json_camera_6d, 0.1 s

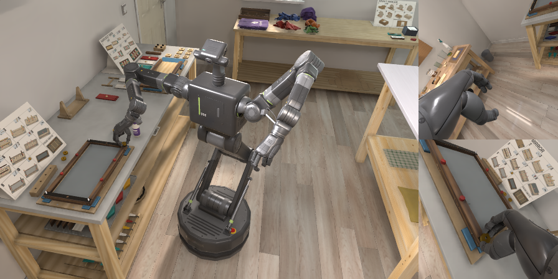R -464 16 1685, -1 79 61, -93 22 -30, 16, tips 17 31 124, 24 62 125, 5 62 124, -10 42 56, -22 41 51. L 211 99 1253, -2 79 62, 75 -40 52, 46, tips 15 -16 124, 24 -77 125, 6 -77 125, -10 -40 66, -22 -39 60. Base. Camera 1119, 1 -79 -62
{"right": {"position": [-0.464, 0.016, 1.685], "rotation": [0.376, 0.568, -0.732, -0.926, 0.223, -0.303], "gripper": 0.016, "thumb": [0.017, 0.031, 0.124], "index": [0.024, 0.062, 0.125], "middle": [0.005, 0.062, 0.124], "ring": [-0.010, 0.042, 0.056], "little": [-0.022, 0.041, 0.051]}, "left": {"position": [0.211, 0.099, 1.253], "rotation": [-0.658, -0.474, 0.585, 0.753, -0.399, 0.524], "gripper": 0.046, "thumb": [0.015, -0.016, 0.124], "index": [0.024, -0.077, 0.125], "middle": [0.006, -0.077, 0.125], "ring": [-0.010, -0.040, 0.066], "little": [-0.022, -0.039, 0.060]}, "base": [0.000, 0.000, 0.000]}

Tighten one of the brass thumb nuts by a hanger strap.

{"right": {"position": [-0.464, 0.015, 1.685], "rotation": [0.080, 0.616, -0.784, -0.997, 0.045, -0.067], "gripper": 0.002, "thumb": [0.016, 0.043, 0.121], "index": [0.022, 0.055, 0.123], "middle": [0.006, 0.059, 0.123], "ring": [-0.010, 0.043, 0.056], "little": [-0.021, 0.041, 0.051]}, "left": {"position": [0.211, 0.099, 1.252], "rotation": [-0.658, -0.474, 0.584, 0.753, -0.399, 0.524], "gripper": 0.046, "thumb": [0.015, -0.016, 0.124], "index": [0.024, -0.076, 0.125], "middle": [0.006, -0.077, 0.125], "ring": [-0.010, -0.040, 0.066], "little": [-0.021, -0.039, 0.059]}, "base": [0.000, 0.000, 0.000]}
